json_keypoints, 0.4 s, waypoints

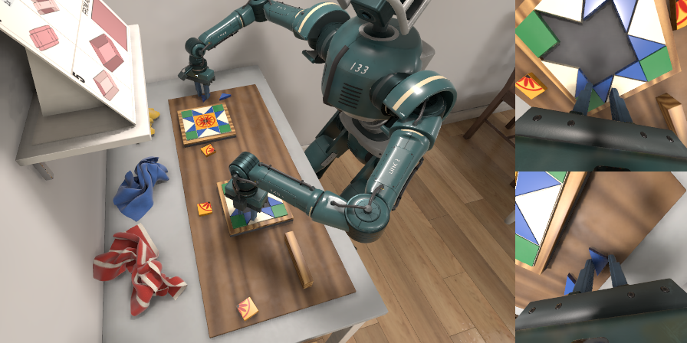R 406 -495 30, 0 0 -100, 62 -79 0, 27. L 477 134 48, 0 0 -100, -59 81 0, 32. Base. Camera 652 602 842, -26 -58 -77, -91 42 -1
{"right": {"points": [406.4, -495.1, 150.0, 391.6, -476.6, 30.1, 420.5, -513.3, 29.9]}, "left": {"points": [476.3, 133.8, 168.2, 461.2, 155.3, 48.3, 491.8, 113.1, 48.2]}, "base": [0.0, 0.0, 0.000]}

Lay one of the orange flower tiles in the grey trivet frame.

{"right": {"points": [409.6, -469.6, 188.8, 396.6, -456.0, 68.8, 422.0, -483.0, 68.7]}, "left": {"points": [487.9, 159.0, 186.9, 472.7, 191.7, 66.9, 503.9, 127.1, 66.8]}, "base": [-0.1, -0.1, 0.000]}
